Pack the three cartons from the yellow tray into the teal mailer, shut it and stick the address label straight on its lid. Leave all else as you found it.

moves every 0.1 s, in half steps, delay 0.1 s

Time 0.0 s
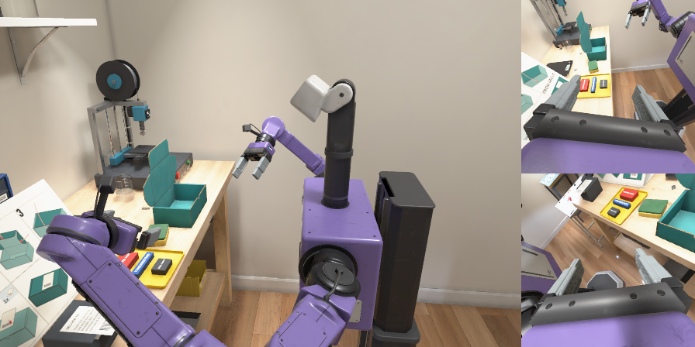C522 R487622539454558433432525568094e573648586 L436599420507539592594529481094e498616336

hold
R500496500 L500496500
R500486500e500486500 L500486500e500486500
R500470500e500470500 L500470500e500470500
R500456500e500454500 L500454500e500454500
R501442498e496446502 L501442498e499448502
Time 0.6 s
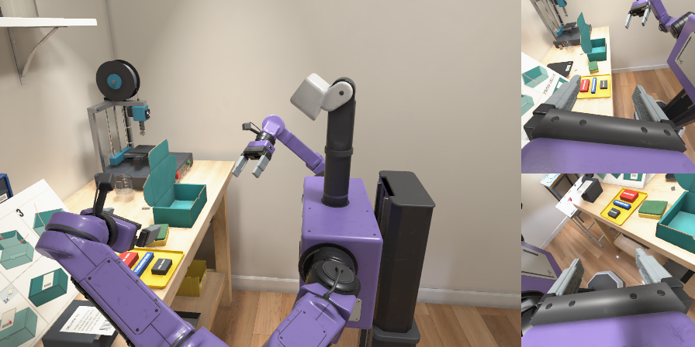C522 R487620539454558433432525568094e573645586 L436597420507539592594529481094e498615336

R500436500e495442504 L500436500e496444502
R500436500e496442502 L500438500e499444502
R500442500e500444500 L500442500e500444500
R500444500e500444500 L500444500e500444500
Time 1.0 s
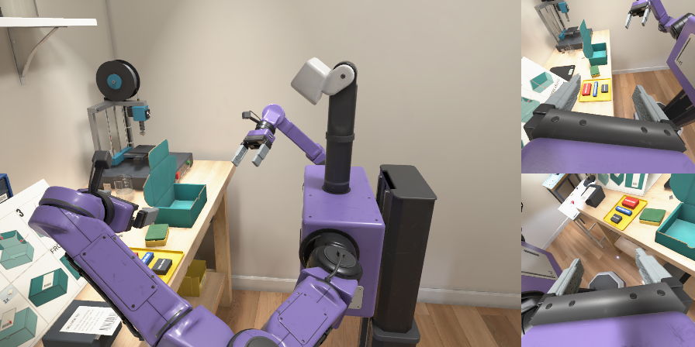C522 R487609539454558433431525568094e572636586 L436587420507539592594529481094e498605336

R500446500e501446498 L502446501e501444498
R500444500e500444500 L500444500e500444500
R500446500e501444498 L500444500e501444498
R500444500e503444500 L500444500e500444500
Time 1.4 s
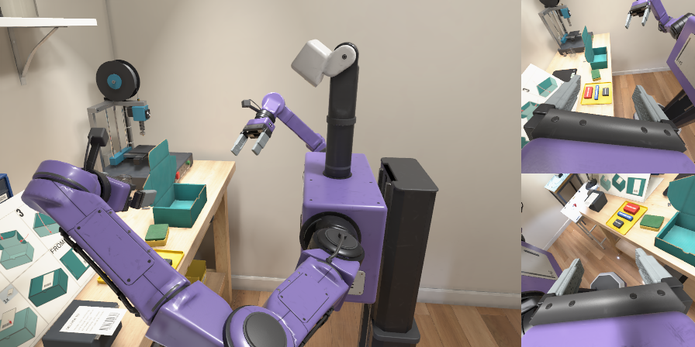C522 R487600539454558433431525568094e572626586 L436577420507539592594529481094e498596336

R500446500e503444500 L500446500e501444498
R500448500e503446500 L500448500e501446498
R500456500e505452496 L500456500e504450498
R500470500e505466496 L500470500e504462498
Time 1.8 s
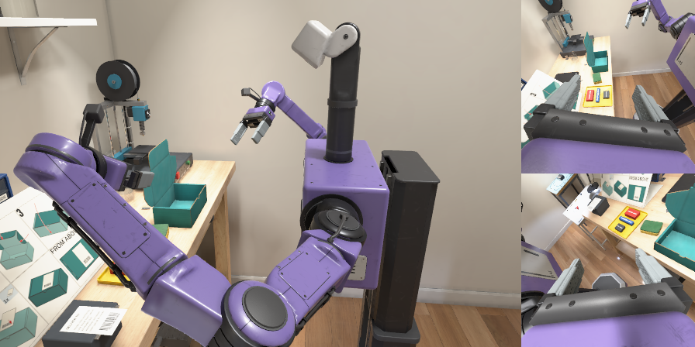C522 R487590539454558433431525568094e573617586 L436568420507539592594529481094e498586336

hold
hold
R500498500 L500498500
hold
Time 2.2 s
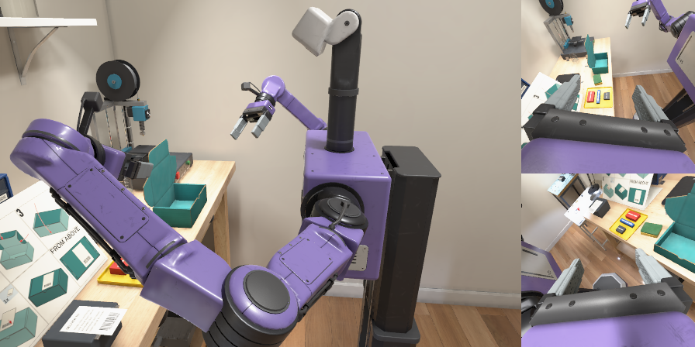C522 R487587539454558432432525568094e573612586 L436564420507539592594529481094e498581336

hold
hold
B500500497
B500500492
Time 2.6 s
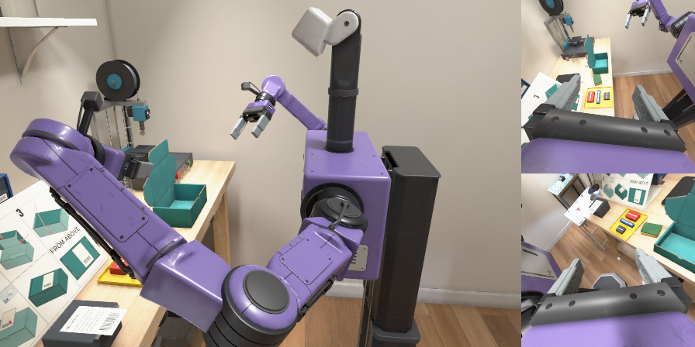C522 R487587539454558433432525568094e573612586 L436564420507539592594529481094e498581336

B500500484
B500500476
R502500501 B500500469
B500500462
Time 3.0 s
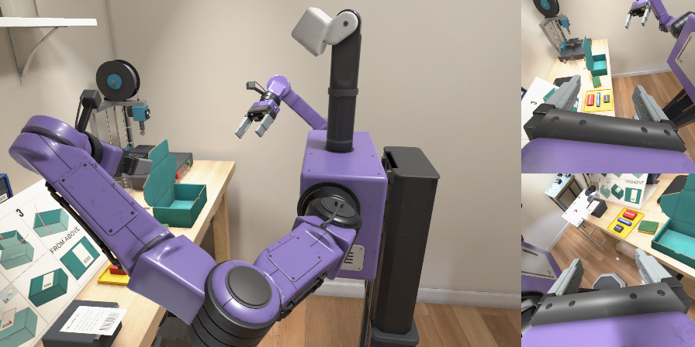C522 R492587542450558435435525572094e578612585 L434564426512539591593529476094e494581338

R502500501 L500500503 B500500456
B500500449
R502500501 B500500444
B500500438
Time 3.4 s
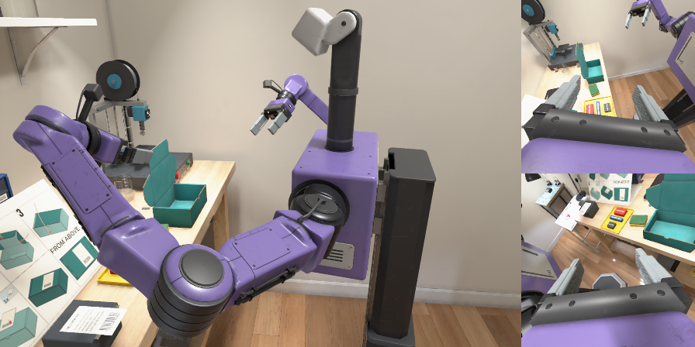C522 R504587551442558442445525580094e594612582 L431564443524539589589529464094e479581347

L500498503 B500500433
R502498501 B500500428
B500500425
B500500421
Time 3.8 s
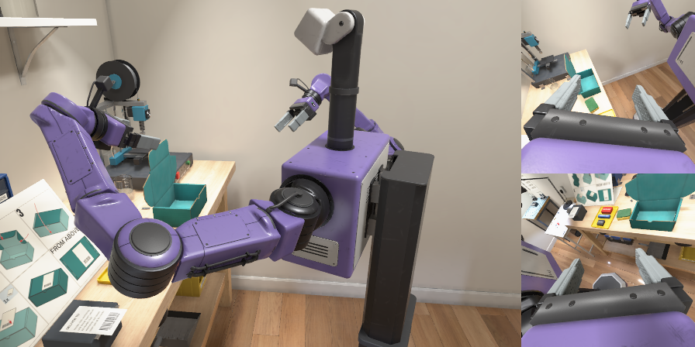C522 R524587560432558455462525589094e617612573 L431564469541539582580529447094e460581365

B500500418
B500500415
B500500414
B500500412
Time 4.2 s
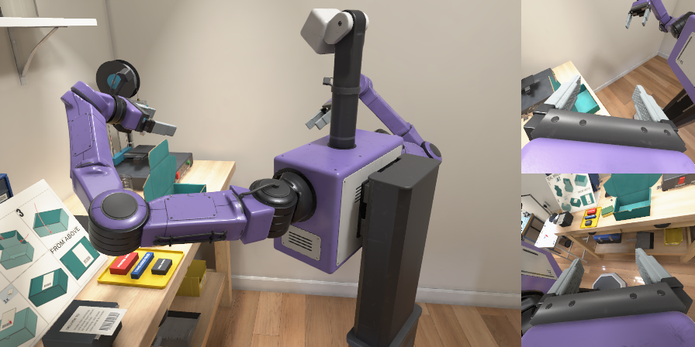C522 R549586566423558472484525595094e643612556 L438564500559539570565529429094e441581391

R501500498 B500500411
B500500411
B500500412
B500500414
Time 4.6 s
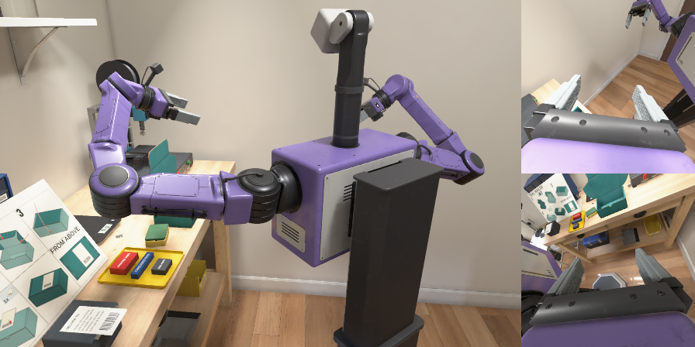C522 R577586565419558493509525596094e665612532 L452564529575539553545529415094e428581423

B500500416
R500500500 B500500418
B500500421
B500500425
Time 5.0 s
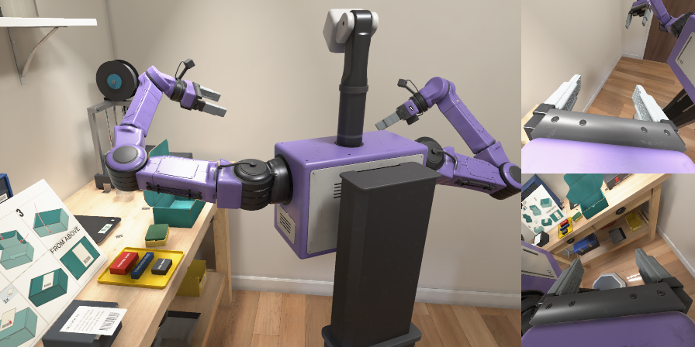C522 R603586557419558512532525591094e680613504 L473564553586539533523529407094e424581456

B500500430
B500500434
L498500499 B500500439
B500500445
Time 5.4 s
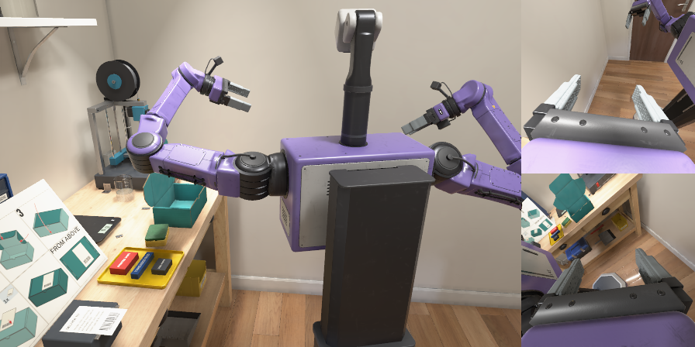C522 R622587547423558528550525583094e687613478 L494564568591539515504529404094e426581484

B500500451
L498500499 B500500458
R497500500 B500500464
B500500471
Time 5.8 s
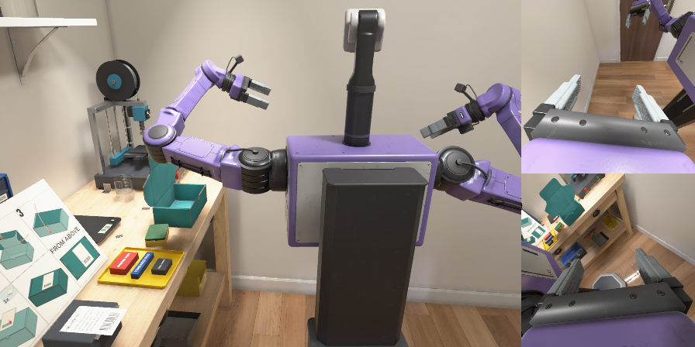C522 R634587537428558539561525576094e689613459 L510564576592539503491529405094e432581503

B500500478
L497500500 B500500486
R499500502 L496500499 B500500493
B504500498
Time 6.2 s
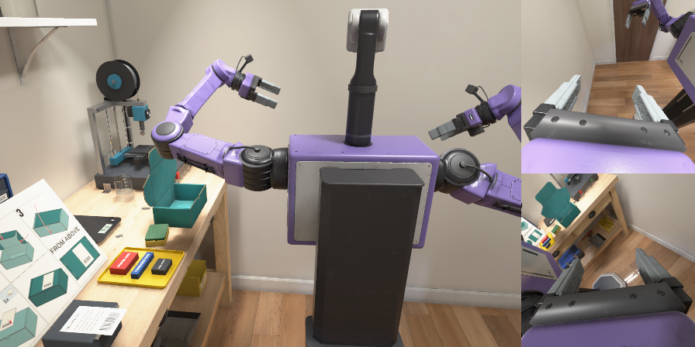C522 R638587533430558543565525572094e689612450 L517564579592539497485529405094e435581512

B513500500
B525500500
B536500500
B547500500
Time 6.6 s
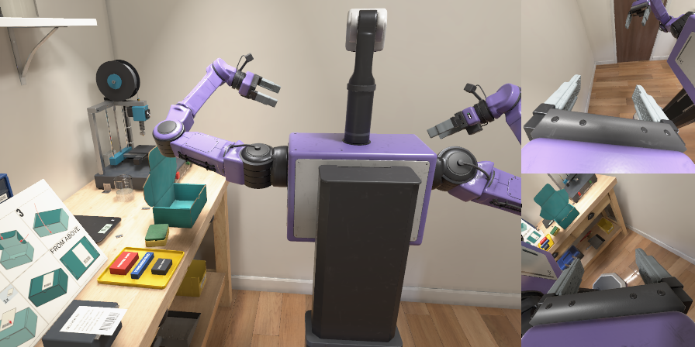C522 R638586538430557543565525572094e689612454 L517563584592539498485529405094e436581517

B555500500
R499500504 B562500500
B566500500
B569500500
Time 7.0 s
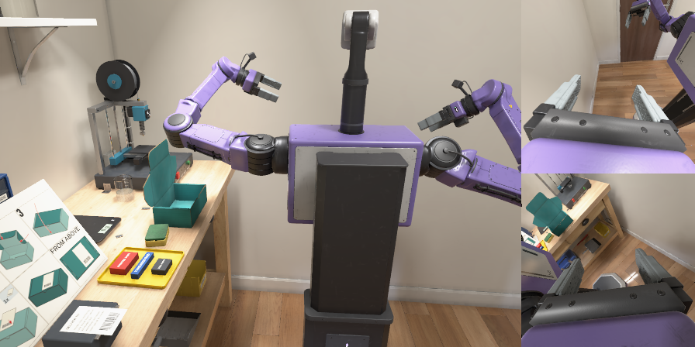C522 R640586563430558543565525572094e691612476 L519564609592539497485529405094e438581539

B569500499
B566500499
B561500499
B555500500
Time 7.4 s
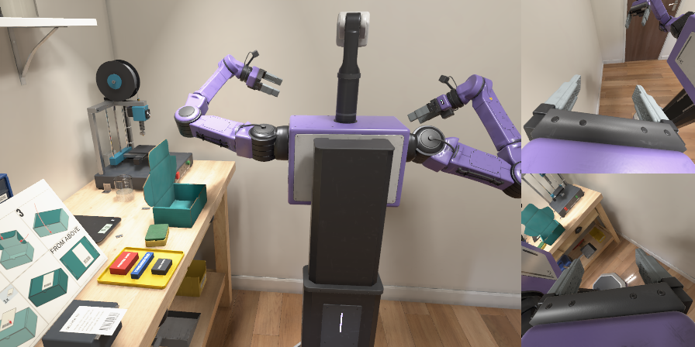C522 R643587592430558543565525572094e693612504 L521564638592539497485528405094e440581567

B547500500
B537500500
B525500500
B513500500
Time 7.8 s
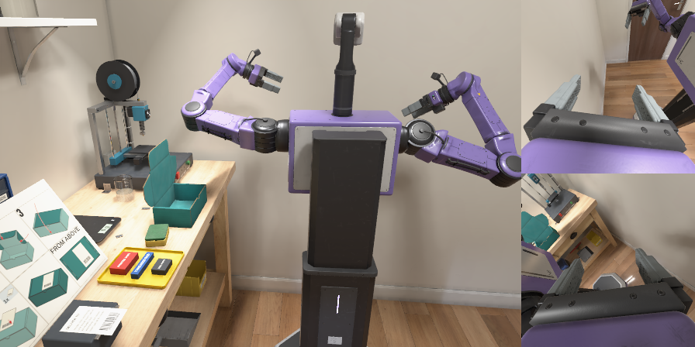C522 R644587610430558543565525572094e695612524 L523564656592539497485528405094e441581588

B504500502
B500500507
B499500514
B499500522
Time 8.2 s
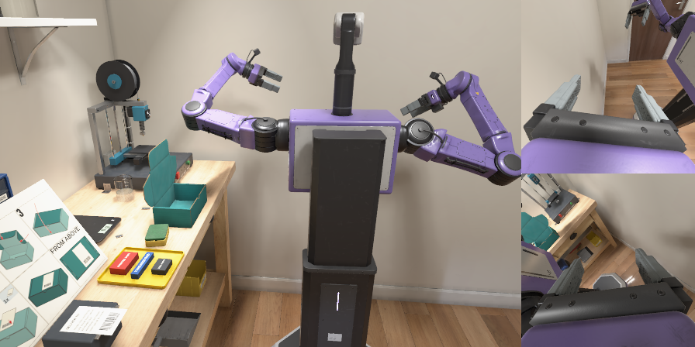C522 R644586612430557542564525572094e695612529 L522564656592539498486529405094e441581590

B500500529
B500500537
B500500543
L498498496 B500500549
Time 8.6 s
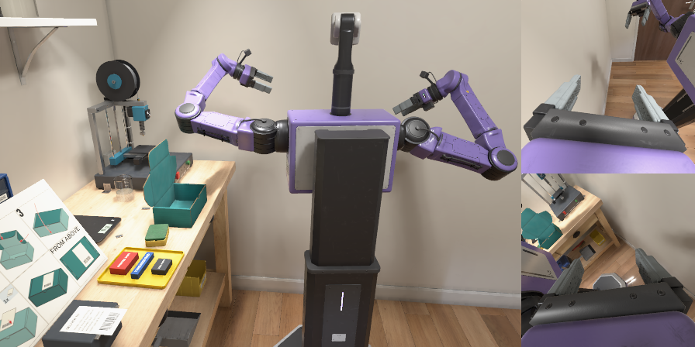C522 R636587619426558536558525578094e695612539 L511564652592539506495529404094e437581580

R498500499 B500500554
B500500560
R497500500 B500500566
L498500499 B500500571
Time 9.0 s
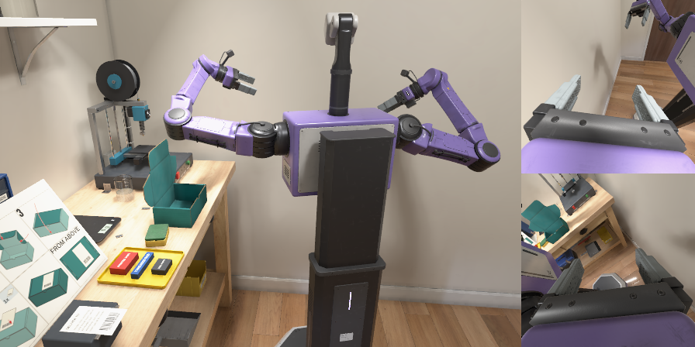C522 R622587629422558523544525586094e693612559 L493564642590539521510529405094e432581560

B500500575
R498498499 B500500578
B500500581
B500500584
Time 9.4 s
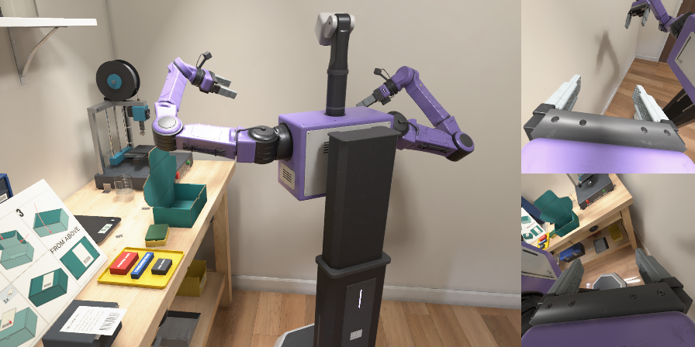C522 R600586639418558506524525594094e685612585 L471564623583539540531529409094e430581530

R500500500 B500500586
L498500499 B500500588
B500500588
B500500589
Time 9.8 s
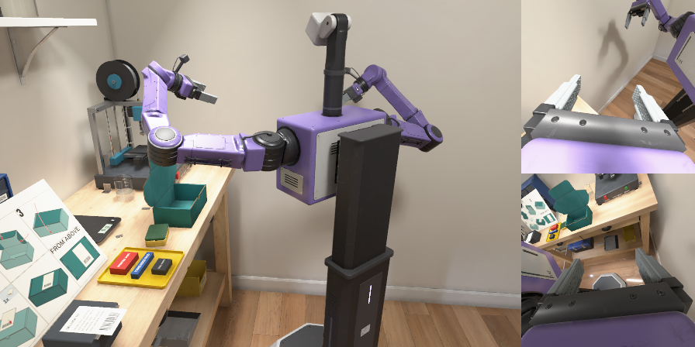C522 R573586644420558485500525597094e669612613 L452564597570539560552529420094e435581497

R500500500 B500500588
B500500587
B500500585
B500500583
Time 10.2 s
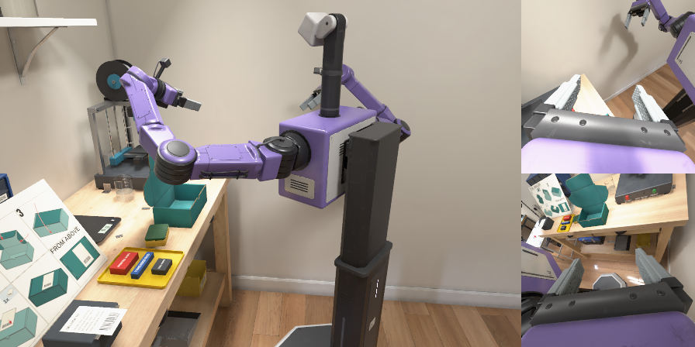C522 R545586643426558465476525594094e646612637 L440564566553539575571529435094e449581466

B500500580
B500500577
B500500573
L502500501 B500500568
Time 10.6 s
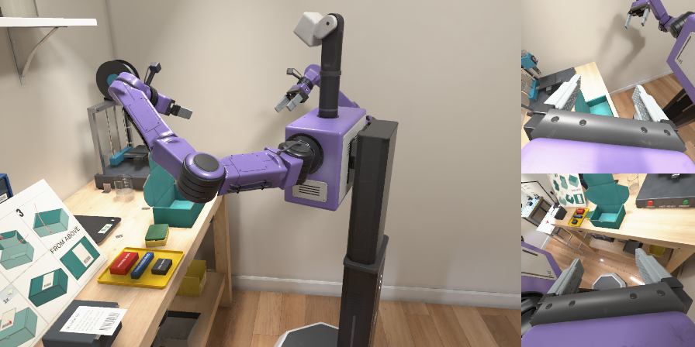C522 R521586635436558449455525586094e620612653 L436564536534539585584529453094e468581440

B500500563
R502500501 B500500558
B500500552
B500500545
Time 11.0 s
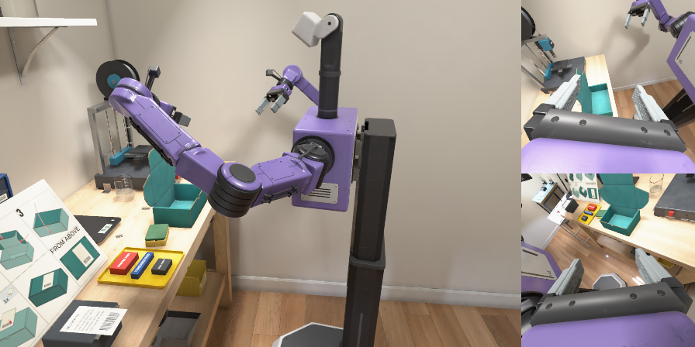C522 R504586625446558439440525576094e597612661 L438564513518539590591529469094e488581424

R502500501 L500500503 B500500539
B500500532
B500500525
R502500501 B500500518
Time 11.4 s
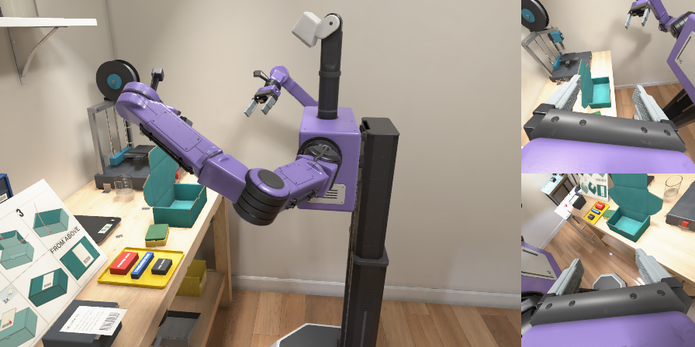C522 R495586618453558433433525569094e582612664 L441564500509539592593529479094e502581415

L500498503 B500500511
hold
R502500501
L499500502
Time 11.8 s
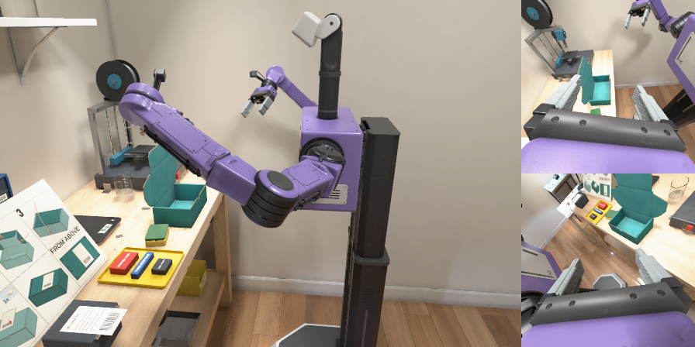C522 R492586616455558432431525568094e578612664 L442564497506539592594529482094e506581413

hold
hold
hold
R497500500 L497502498498498499500
R492502504503500500500 L491506499498492496500
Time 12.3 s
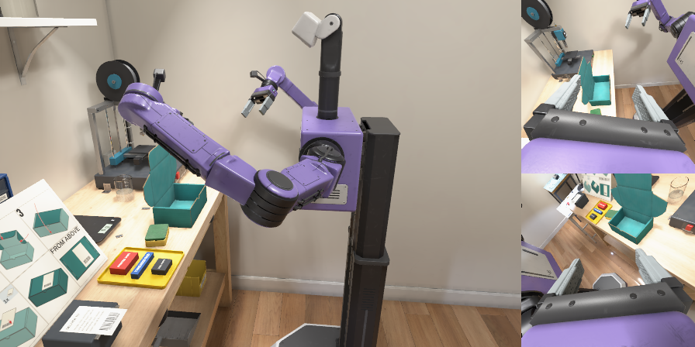C522 R493587616455558432431525568094e578612664 L442564497506539592594529482094e506581413

R478508506510502497500 L478516496496478492500
R465514511514502495500 L463528490492464487500
R448520514520502493500 L447550484490448480500
R437526516525498493500 L438570480488438476500
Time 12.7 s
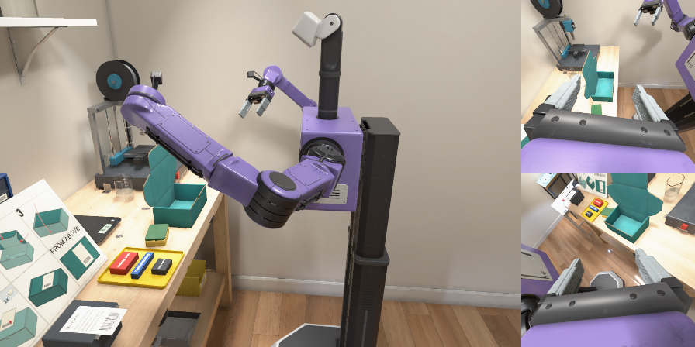C522 R489588618455562435432523569094e576610666 L438567496496542591597523494094e507581413

R429530515526494494500 L433592476487430473500
R428534514524492498500 L433604473484428474500
R429536512523490499500 L437620471484426471500
R431540509519486501500 L440630471484426471500
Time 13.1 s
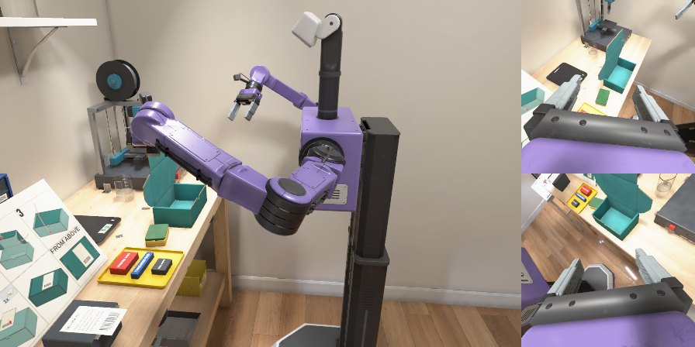C522 R477593620460572444430515570094e569599669 L427583492468552579594509532094e512584410

R431542506518484503500 L441644472484426471500
R430546504514482505500 L441654472483426473500
R430550504511484505500 L443662473483426473500
R430554504507484508500 L443670473483426473500
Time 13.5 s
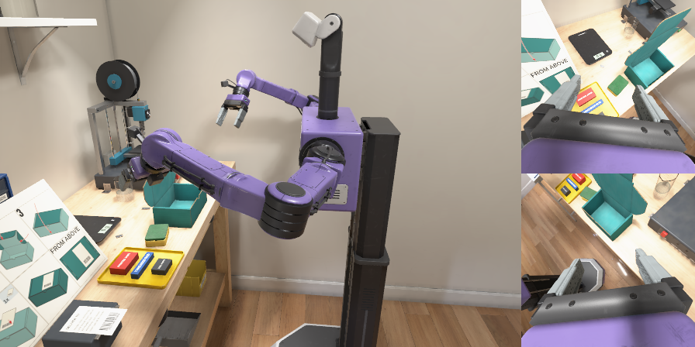C522 R465600621464577447423507564094e560591671 L416607488449566555573499569094e513586409

R430558501503484510500 L446676475486426472500e439516530
R433560500500484510500 L448676477484428474500
R440558498499486509500 L453662480485434477500
R448550499499490509500 L459638485487444481500
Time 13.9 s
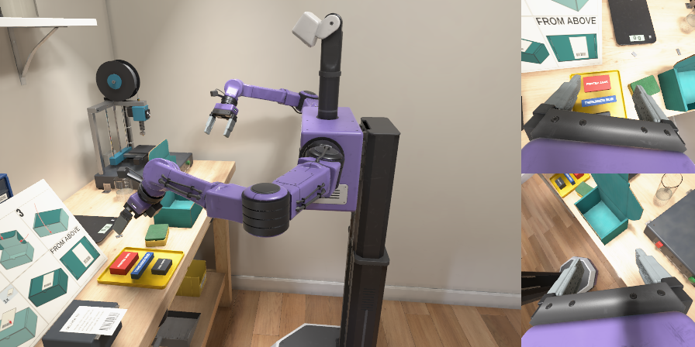C522 R454610622466577445417503556094e553586671 L407637483443578526538497593094e504588414

R466536500497494508500 L473596490491460486500
R480522500 L485558494494476491500
L494524498
hold
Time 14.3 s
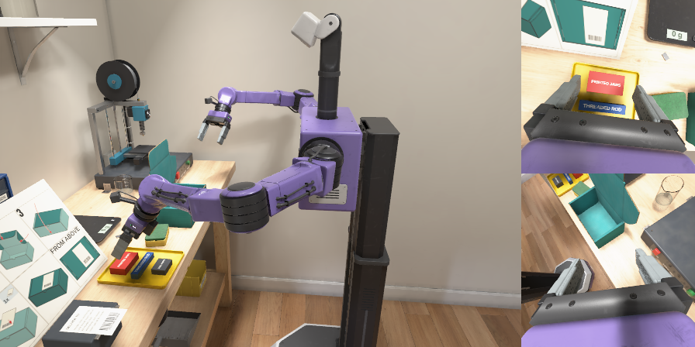C522 R447616622465575443415500552094e548584671 L402653482446584509516499599094e494590421

hold
hold
hold
L500504500
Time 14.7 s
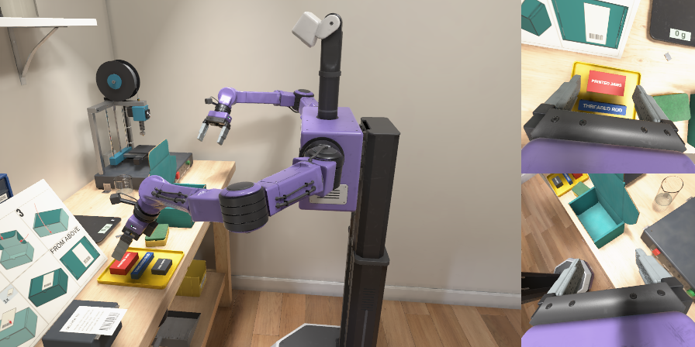C522 R447617621465574443415500553094e548584671 L402653482446584508515500599094e493590422

L497512500
L493528500
L486544502
L483556503500498500500
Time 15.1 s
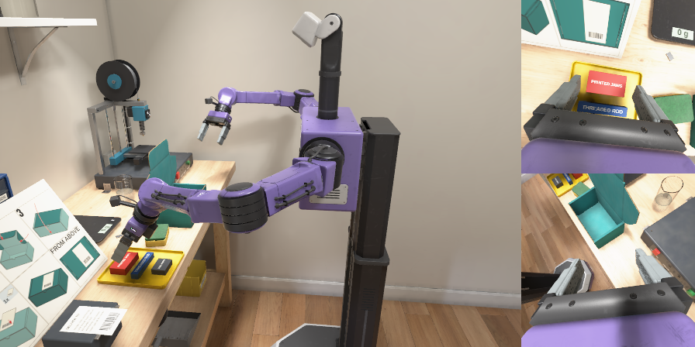C522 R447616621465574443415500553094e548584671 L401656482446584508515500599094e492591422

L483558503500498500497
L487544501
L493528502500500500497
L497512500500500500497
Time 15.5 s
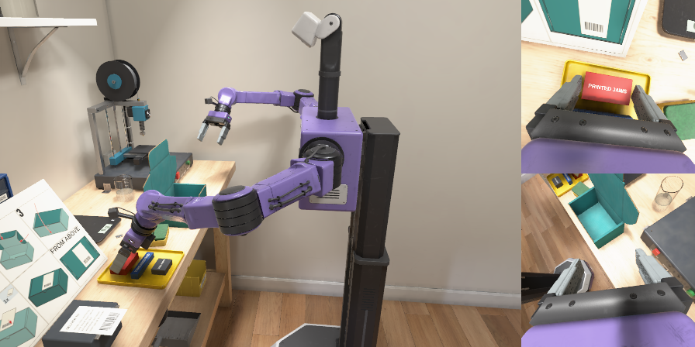C522 R447617622465574443415500553094e548584671 L399665482446584508514500599090e489594425

L500506500500500500497
L500500500500500500497
L500500500500500500497
L500500500500500500497
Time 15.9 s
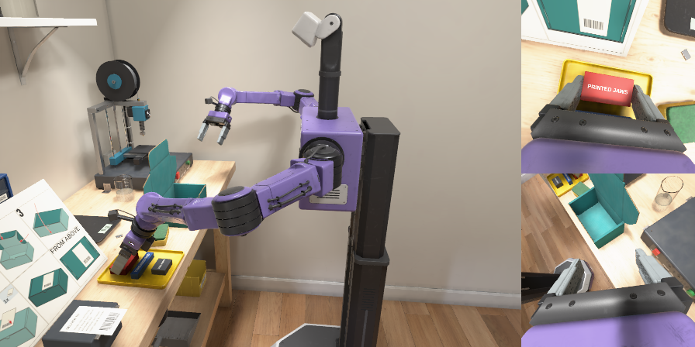C522 R447616621465574443415500553094e548584671 L399666482446584508514500599085e489594426

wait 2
L500486500
L500466500
L500422503
L506390512e510466490
